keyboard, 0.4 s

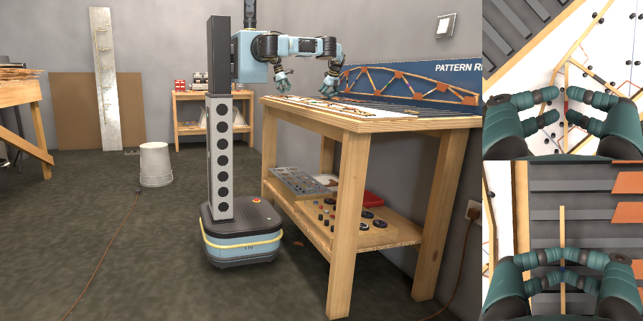R 503 129 1756, -8 94 33, 97 0 24, 0, tips 19 -6 109, 19 7 109, -19 7 109, -19 -7 109. L 286 113 1934, 31 93 -17, -48 0 -88, 7, tips 19 12 109, 19 -12 109, -19 -12 109, -19 12 109. Base. Camera 998, 0 28 96, 100 0 0

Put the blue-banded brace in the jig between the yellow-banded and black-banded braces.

R> a64 r14 w11 q13 L> w7 k1 l1
